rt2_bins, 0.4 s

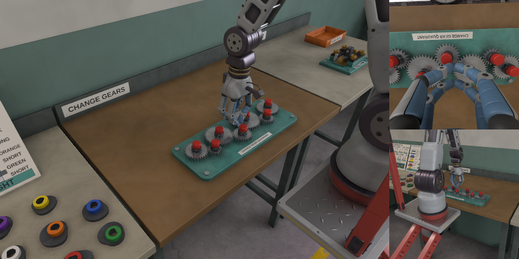R 640 69 83, 1 1 -100, -1 100 1, 0, tips 19 -8 146, 18 8 146, -18 7 145, -18 -7 145. Base. Camera 168 626 608, 60 -50 -62, -65 -76 0

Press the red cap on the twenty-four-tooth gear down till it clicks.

0 123 120 117 128 128 128 255 128 128 128 128 128 128 128 128 128 128 128 128 128 128 128
